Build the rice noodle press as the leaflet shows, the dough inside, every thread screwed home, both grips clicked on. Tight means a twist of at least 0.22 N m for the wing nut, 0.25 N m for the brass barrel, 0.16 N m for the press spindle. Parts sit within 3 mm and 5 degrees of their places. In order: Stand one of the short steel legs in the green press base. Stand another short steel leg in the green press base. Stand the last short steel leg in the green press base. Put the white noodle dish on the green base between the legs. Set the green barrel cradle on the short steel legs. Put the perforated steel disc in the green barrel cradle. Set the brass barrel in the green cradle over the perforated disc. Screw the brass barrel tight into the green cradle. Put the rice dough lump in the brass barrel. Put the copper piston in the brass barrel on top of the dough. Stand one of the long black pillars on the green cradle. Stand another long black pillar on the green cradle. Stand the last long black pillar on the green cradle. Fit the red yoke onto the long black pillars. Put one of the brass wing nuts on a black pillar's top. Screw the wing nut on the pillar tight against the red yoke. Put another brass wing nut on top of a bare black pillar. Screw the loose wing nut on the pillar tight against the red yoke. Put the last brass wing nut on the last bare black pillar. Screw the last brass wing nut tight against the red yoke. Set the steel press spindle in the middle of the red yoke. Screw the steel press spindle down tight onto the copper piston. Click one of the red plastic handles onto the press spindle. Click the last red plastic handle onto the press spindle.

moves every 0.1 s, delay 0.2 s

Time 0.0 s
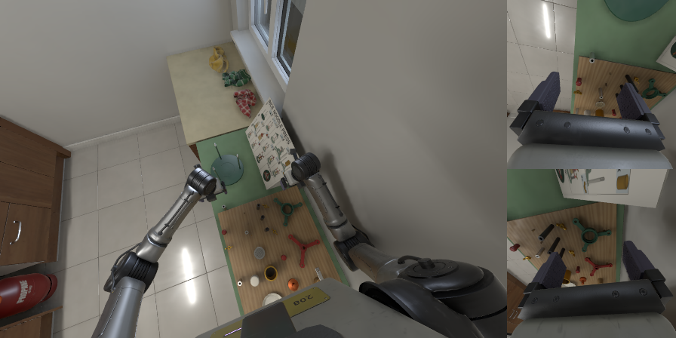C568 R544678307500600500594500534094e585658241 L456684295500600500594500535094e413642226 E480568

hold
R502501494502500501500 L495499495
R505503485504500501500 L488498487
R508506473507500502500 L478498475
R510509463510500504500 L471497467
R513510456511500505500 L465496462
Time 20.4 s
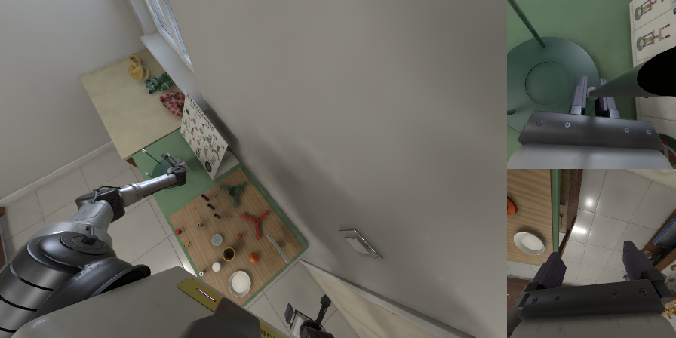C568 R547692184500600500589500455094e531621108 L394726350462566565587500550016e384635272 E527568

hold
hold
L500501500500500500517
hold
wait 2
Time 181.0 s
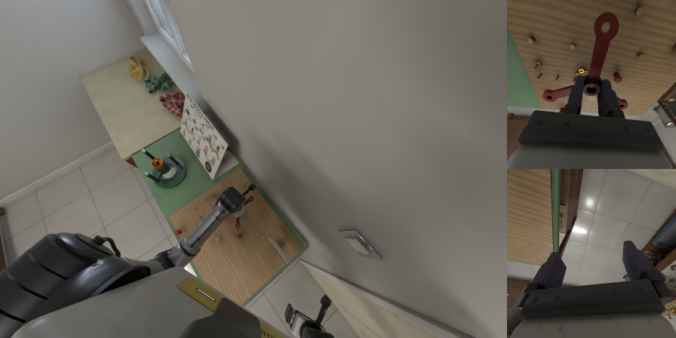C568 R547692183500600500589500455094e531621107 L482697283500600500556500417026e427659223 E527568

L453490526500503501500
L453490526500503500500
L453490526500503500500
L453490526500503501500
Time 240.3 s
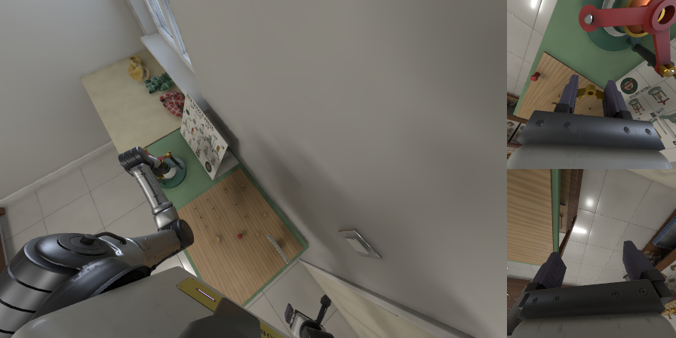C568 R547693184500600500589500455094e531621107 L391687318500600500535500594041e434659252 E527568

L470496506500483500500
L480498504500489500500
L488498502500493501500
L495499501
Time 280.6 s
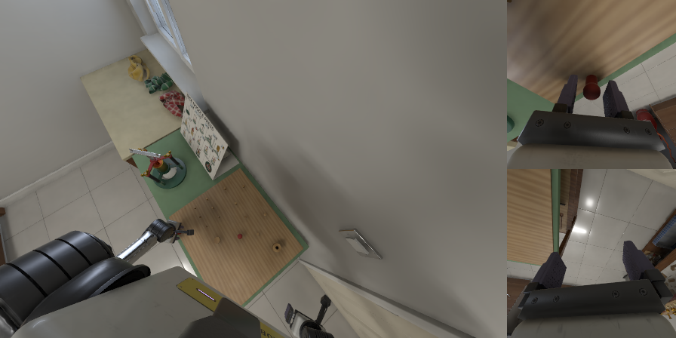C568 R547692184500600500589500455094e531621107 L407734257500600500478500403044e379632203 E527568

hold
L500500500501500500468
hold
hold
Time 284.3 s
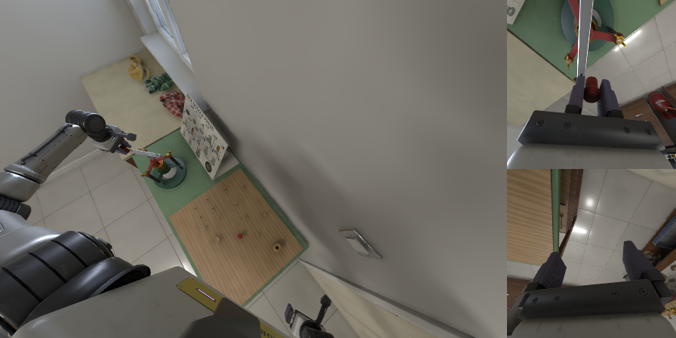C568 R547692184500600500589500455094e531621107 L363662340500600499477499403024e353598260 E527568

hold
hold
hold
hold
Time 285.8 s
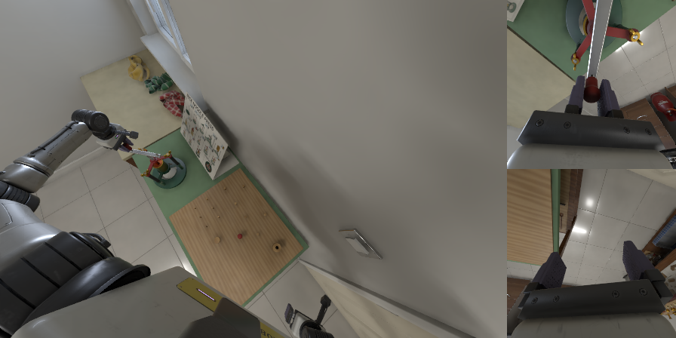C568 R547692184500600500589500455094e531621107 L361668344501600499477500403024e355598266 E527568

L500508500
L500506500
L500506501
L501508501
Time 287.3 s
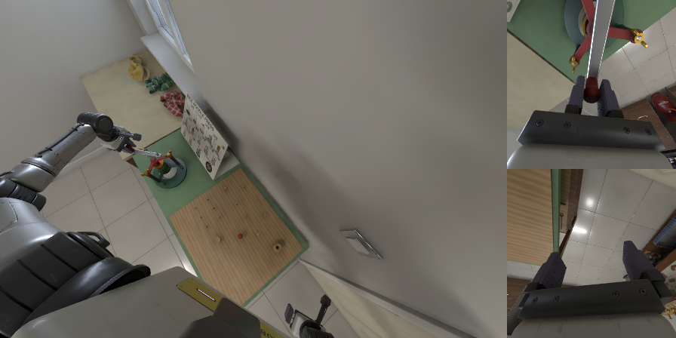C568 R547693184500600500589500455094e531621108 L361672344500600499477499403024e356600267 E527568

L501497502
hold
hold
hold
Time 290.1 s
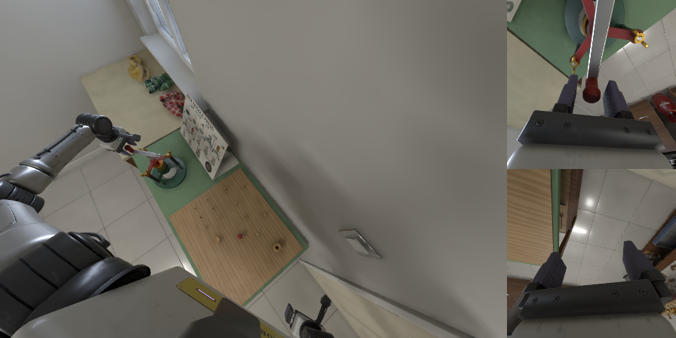C568 R547692184500600500589500455094e531621107 L361671344501600500477501403044e355600266 E527568

L522474483
L534488474
L541502470
L544511468
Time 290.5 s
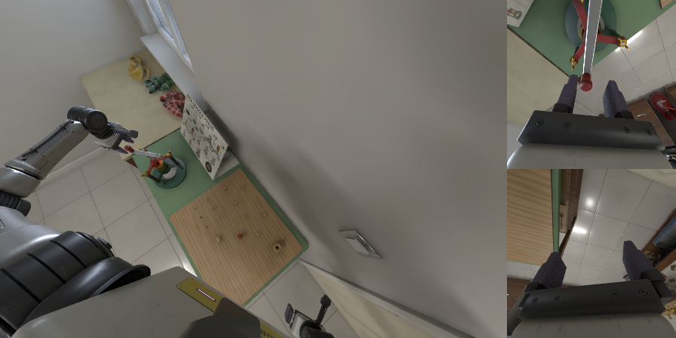C568 R547692184500600500589500455094e531621107 L368660340500600500477500403044e353597262 E527568

L543514468
L543516469
L542519469
L541522469500499500500
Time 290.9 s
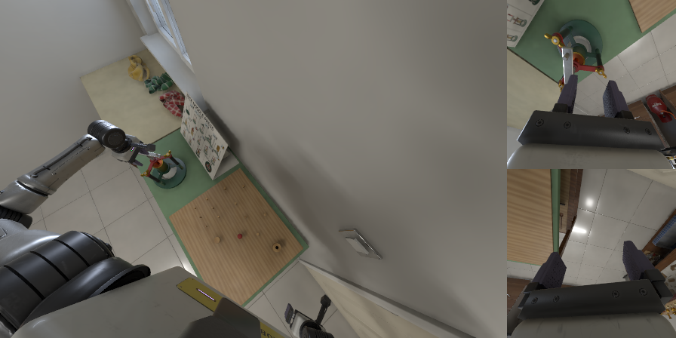C568 R547692184500600500589500455094e531621108 L386664326500600500477500403044e352601254 E527568

L541523470
L541523471
L540524471
L539524471e514527493
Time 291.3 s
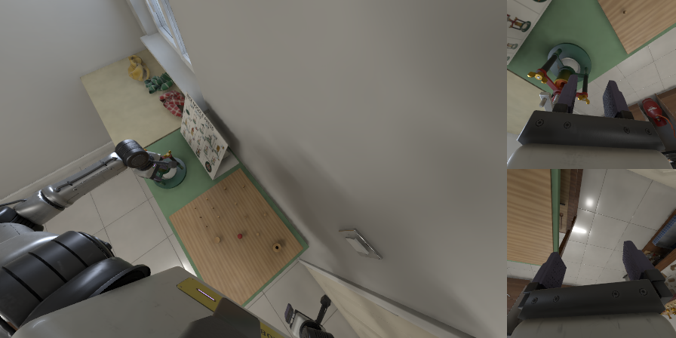C568 R547692184500600500589500455094e531621108 L404674313500600500478500402044e354607252 E527568

L540524471e518531491
L540524470e520532490
L540524470e522533489
L540524471e525533487
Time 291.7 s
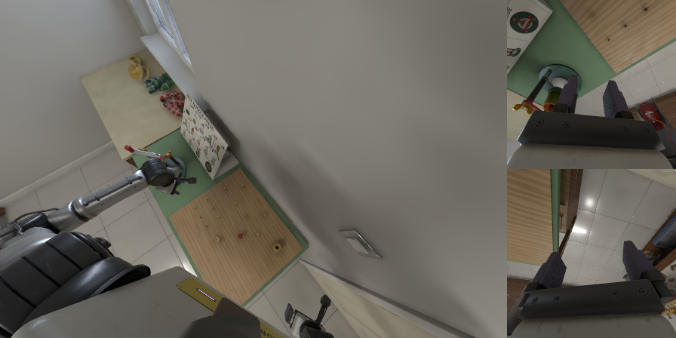C568 R547693184500600500589500455094e531621108 L422684301500600500478500402044e360618249 E527568

L540524471e527532486
L540524471e528530485
L539524470e530529484
L540523470e531527483
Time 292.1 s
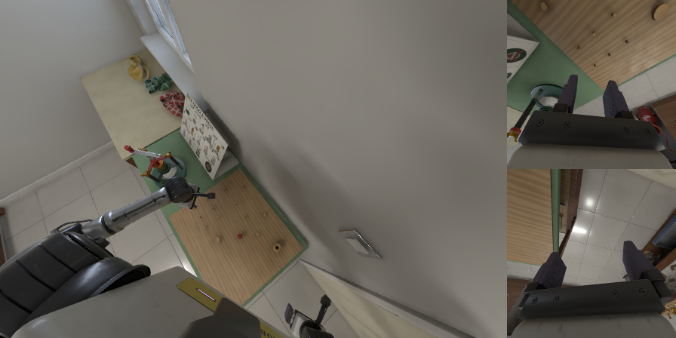C568 R547693184500600500589500455094e531621107 L439694288500600500478500402044e371632244 E527568

L540523471e532525483
L539524471e533522483
L539524471e534520483
L540523470
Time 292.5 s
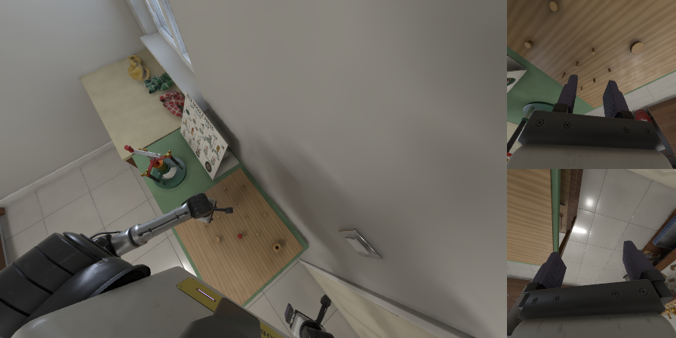C568 R547692184500600500589500455094e531621107 L456705276500600500478500402044e384644237 E527568

L540523470
L538522472
L535521474
L529517478
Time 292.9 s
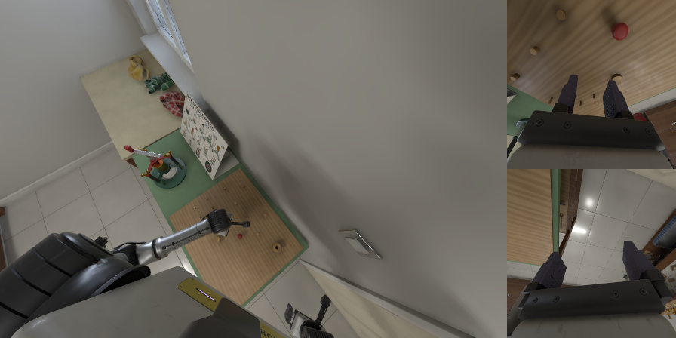C568 R547692184500600500589500455094e531621108 L473715263500600500478500402044e399652230 E527568

L523513483
L516509489
L510506492
L505503496
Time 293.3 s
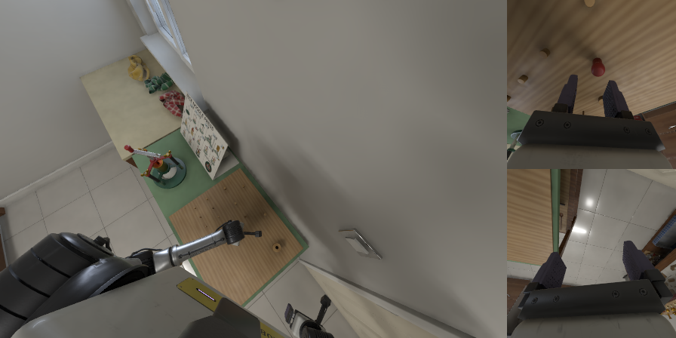C568 R547692184500600500589500455094e531621108 L485722255500600500478500402044e411656225 E527568

hold
hold
hold
hold
hold
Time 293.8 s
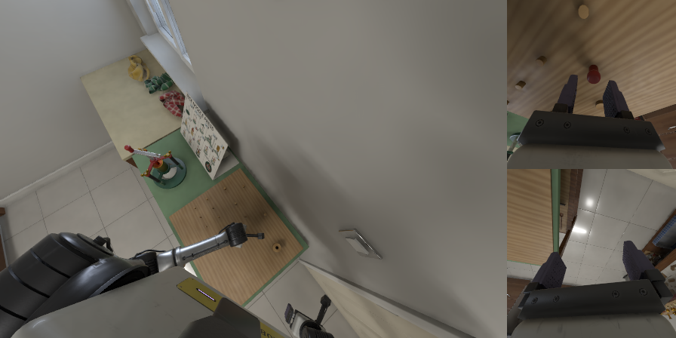C568 R547692184500600500589500455094e531621107 L487723253500600500478500402044e413656224 E527568

hold
L499509498
L498518496500501500500
L498522496
L499520499
L500516500
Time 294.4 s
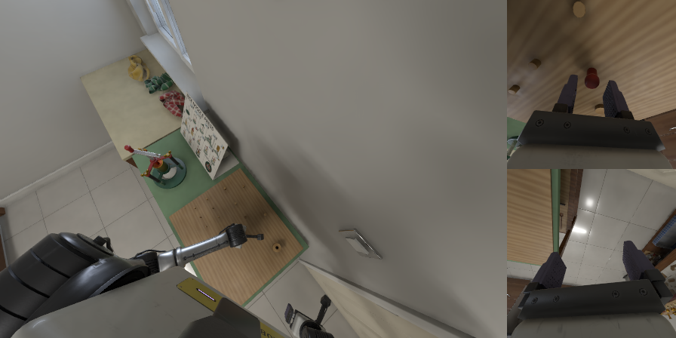C568 R547692184500600500589500455094e531621107 L486728252500600500477500403044e414657224 E527568

L501511500
L500506500
hold
hold
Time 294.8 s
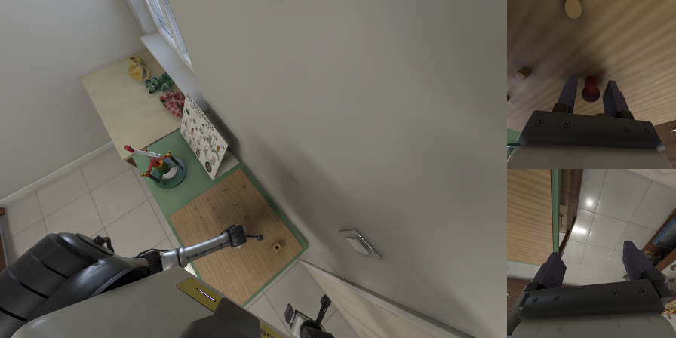C568 R547692184500600500589500455094e531621107 L487734252500600500477500403044e416657225 E527568

L500499500500500500468
hold
L500500500
hold
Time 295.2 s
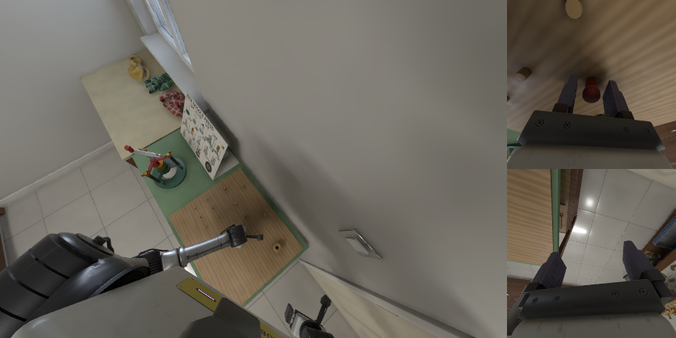C568 R547692184500600500589500455094e531621107 L487734252500600500477500403044e416657225 E527568

hold
hold
hold
hold
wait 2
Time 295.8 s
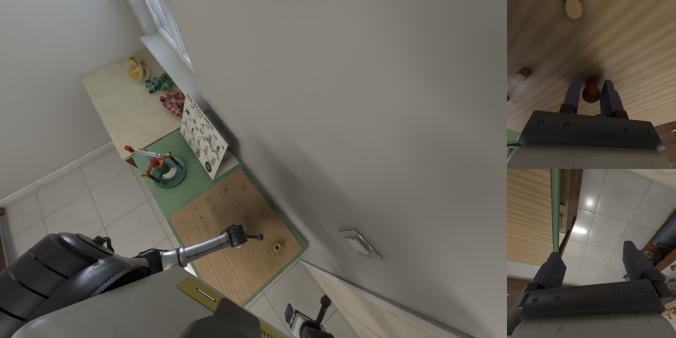C568 R547692184500600500589500455094e531621107 L486734252500600500477500403028e416657225 E527568

hold
hold
L497490502
L493479505
L482472513
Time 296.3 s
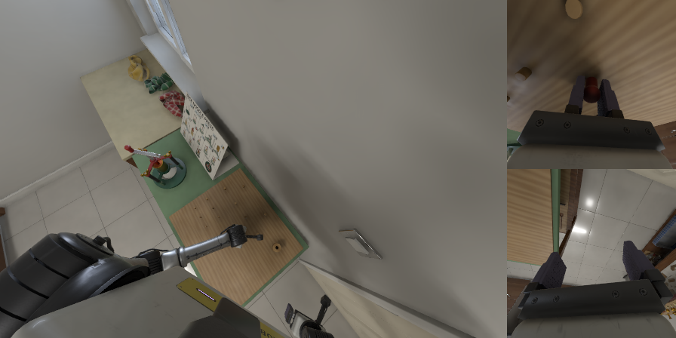C568 R547692184500600500589500455094e531621107 L487734252500600500477500403024e416657225 E527568

L472471521e472492506
L464472527e468489509
L461475529
L460476530
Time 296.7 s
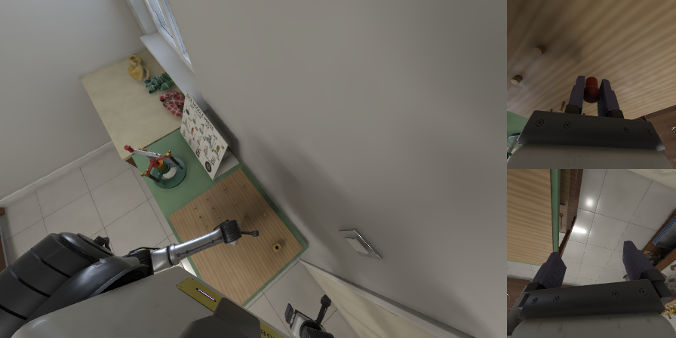C568 R547692184500600500589500455094e531621108 L479724257500600500477500403024e407655226 E527568

L460476530
L460476530500500501500
L460476529
L461476529
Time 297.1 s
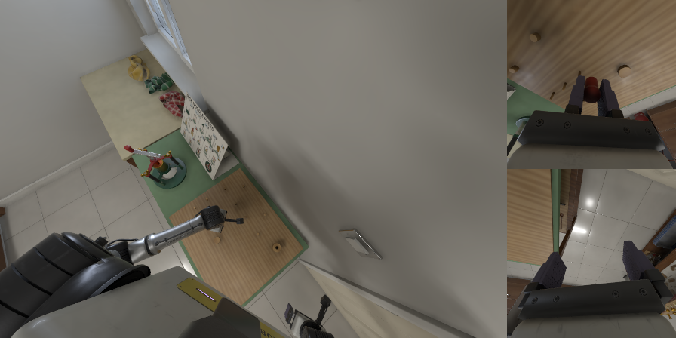C568 R547693184500600500589500455094e531621107 L462713270500600500477500403024e392648233 E527568

L460476530e469476516
L460477530e470474515
L460477530e471471516
L461476530
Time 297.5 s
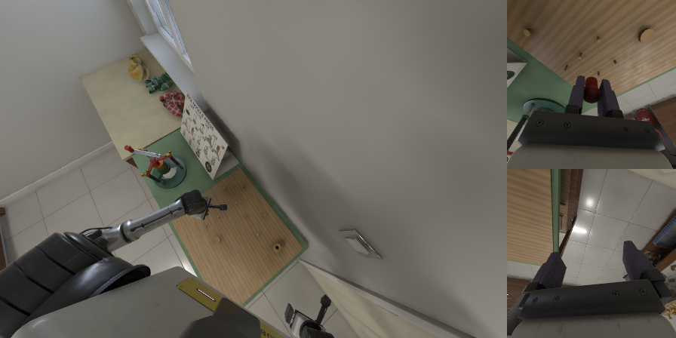C568 R547693184500600500589500455094e531621107 L445702282500600500477500403024e377638240 E527568

L461476530
L460476529
L460476529e477465513
L460476529e481467510
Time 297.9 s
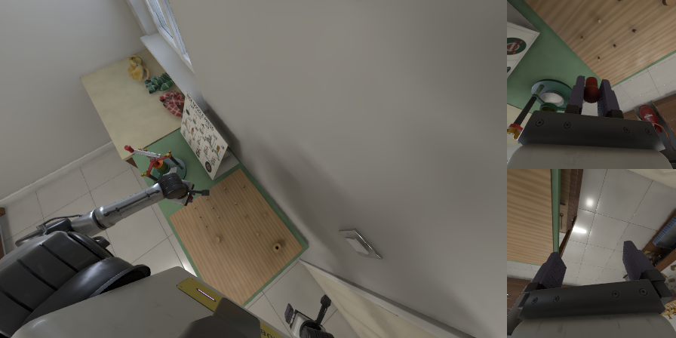C568 R547692184500600500589500455094e531621107 L428692295500600500477500403024e365625248 E527568

L461476529e483467509
L460476530e485468509
L460476530e488473506
L460476529
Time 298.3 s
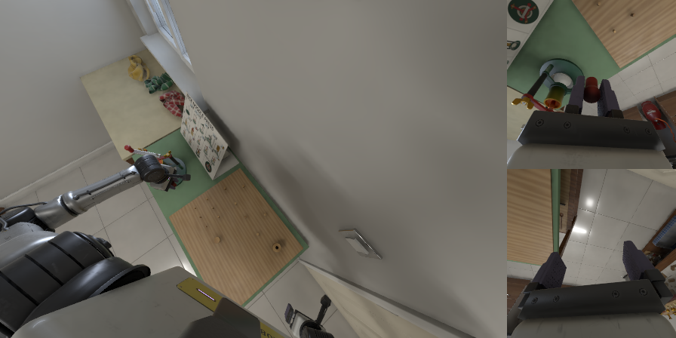C568 R547692184500600500589500455094e531621107 L411681307500600500477500403024e356610252 E527568

L461476529
L461477530
L460476530
L460476529
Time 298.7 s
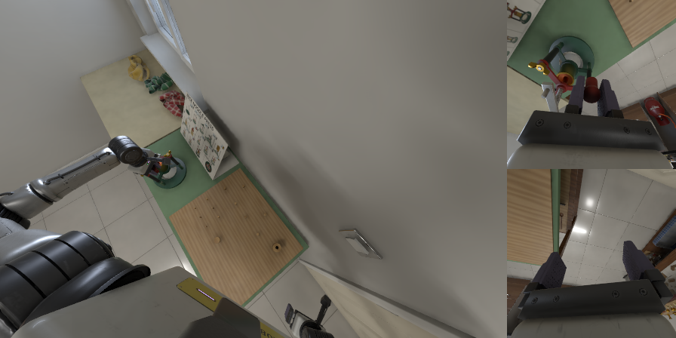C568 R547692184500600500589500455094e531621107 L394671320500600500477500403024e352599255 E527568

L460478529
L461481529
L463485528
L469494523
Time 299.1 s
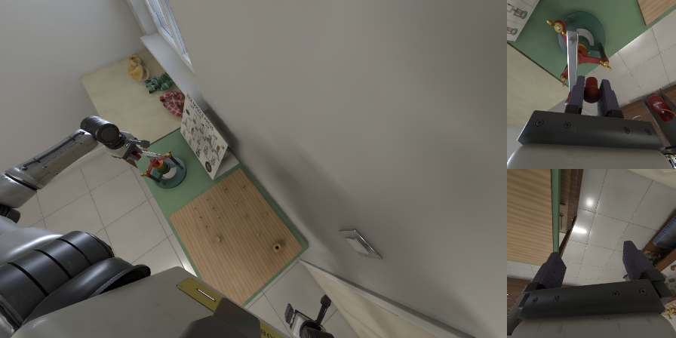C568 R547692184500600500589500455094e531621107 L376661333500600500477500403024e351594258 E527568

L476503517
L486509510
L494509504
L499506501
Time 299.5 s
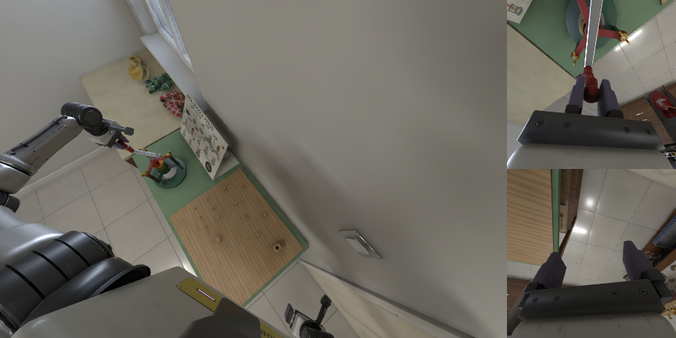C568 R547692184500600500589500455094e531621107 L363658343500600500477500403024e352591264 E527568

hold
hold
hold
hold
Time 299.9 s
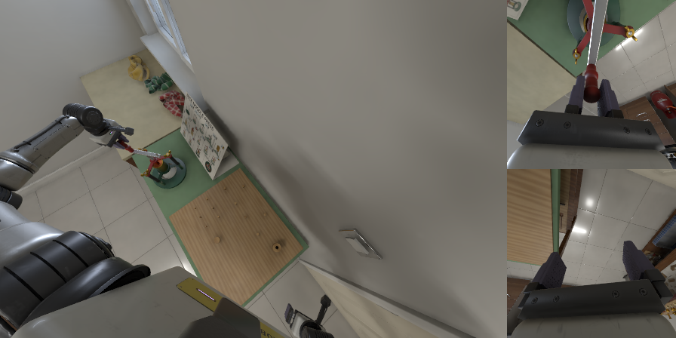C568 R547692184500600500589500455094e531621107 L361660344499600500477500403024e352591266 E527568

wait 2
L500507500
L500514500
L501515500500500499500
L501517499
L501520498
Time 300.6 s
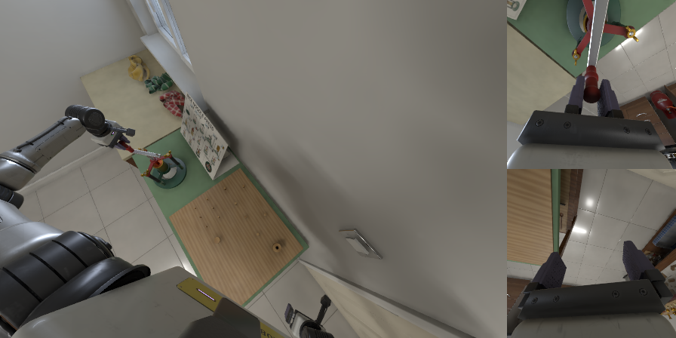C568 R547692184500600500589500455094e531621107 L361662344499600500477500403024e353591267 E527568

L502522496
L502517495
hold
hold
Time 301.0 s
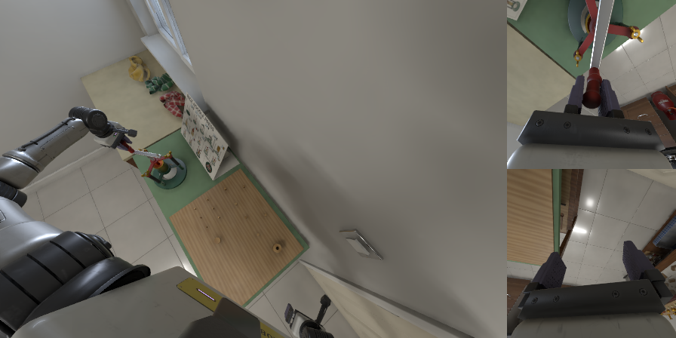C568 R547693184500600500589500455094e531621107 L361665345500600500477500403025e353592268 E527568

hold
hold
L502506495
L502499495
L502493496
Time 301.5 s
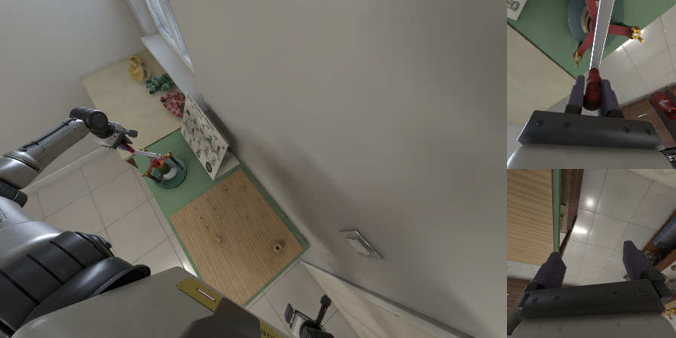C568 R547693184500600500589500455094e531621107 L361665345500600500477500403024e354592268 E527568

L500487499
L499487501
L500492500
L501497499
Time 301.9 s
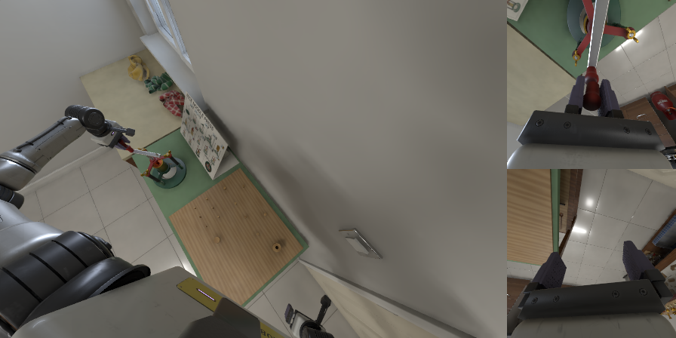C568 R547692184500600500589500455094e531621107 L361661344500600500477500403024e353592266 E527568

hold
hold
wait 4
L509499499500499501500e499495500
L520499497501499501500
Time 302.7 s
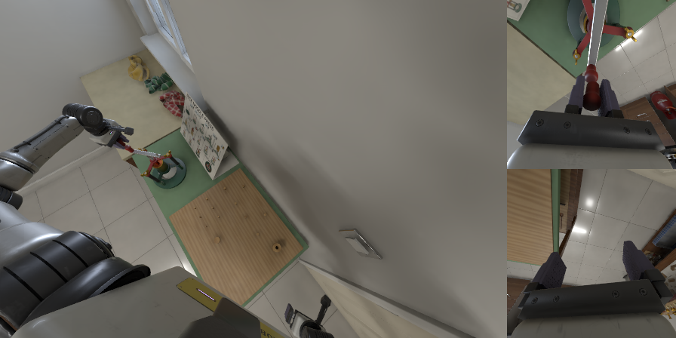C568 R547692184500600500589500455094e531621107 L362660344500600500477500403024e352591266 E527568

L533500495502499501500
L541502493502498501500
L543504493502498502500
L541505493502498502500
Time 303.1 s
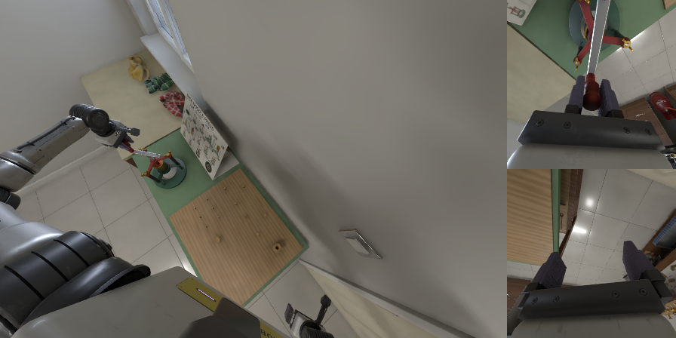C568 R547692184500600500589500455094e531621107 L370660343499600501479501402024e352591266 E527568

L534505494502498501500
L527505495
L518504497501499500500e502495508
L511502498
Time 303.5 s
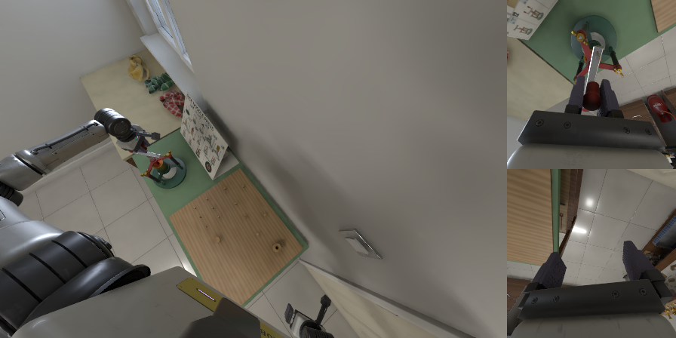C568 R547692184500600500589500455094e531621107 L387662340496600505482504402024e353590269 E527568

L505501499
hold
hold
hold
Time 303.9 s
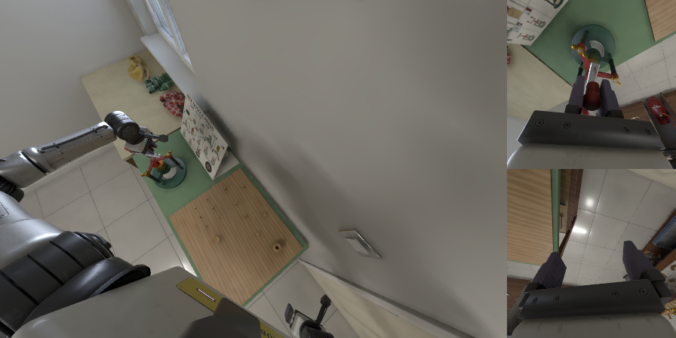C568 R547693184500600500589500455094e531621107 L392663339496600505483505402024e354589271 E527568

L500500500
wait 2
L501508499501500501500
L501515499502500501500
L501516499
L501513500
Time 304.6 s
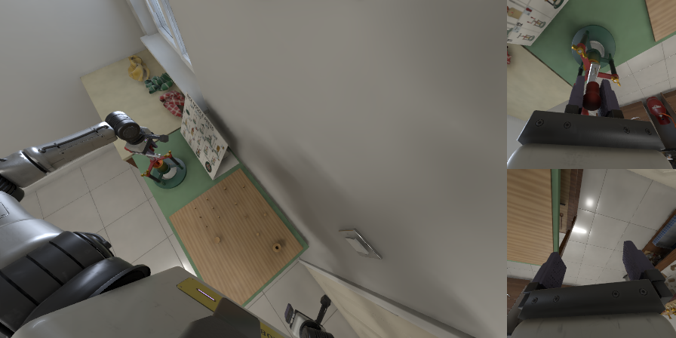C568 R547693184500600500589500455094e531621108 L392665339495600506483505402024e354589272 E527568

L500510500
L500508500
hold
hold
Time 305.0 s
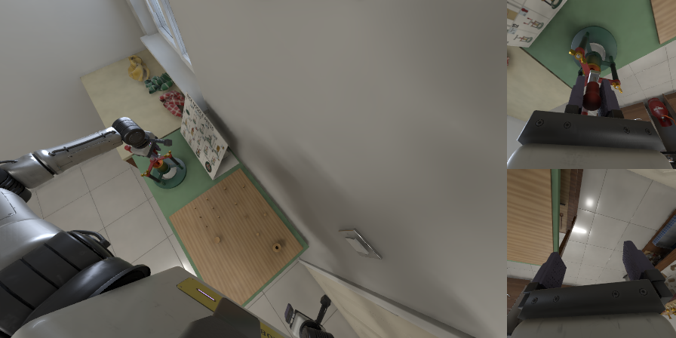C568 R547693184500600500589500455094e531621108 L393670339495600507483506402024e355592272 E527568

hold
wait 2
L500504500
L500508499
L500509499500500499500
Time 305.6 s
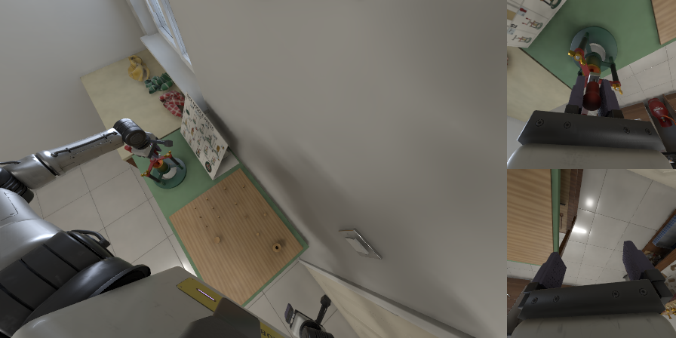C568 R547693184500600500589500455094e531621108 L393671339495600507483506402024e355593272 E527568

L500508499
L499507499
L499507499
L499509498
